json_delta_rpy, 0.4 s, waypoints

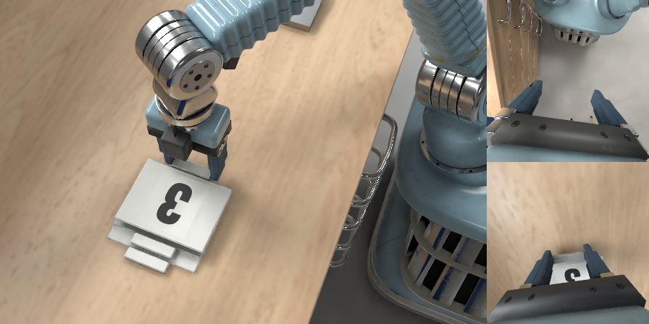R 390 -528 32, 0 0 -100, -1 100 0, 59. L 381 -28 187, 0 0 -100, 0 100 0, 94. Camera 737 -309 731, -46 -19 -87, -38 92 0

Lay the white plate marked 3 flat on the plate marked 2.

{"right": {"position": {"x": 1.2, "y": -0.4, "z": -8.9}, "rotation": {"roll": -0.1, "pitch": -0.3, "yaw": 0.0}, "grip": 0.52}, "left": {"position": {"x": -0.1, "y": 0.0, "z": 0.0}}}
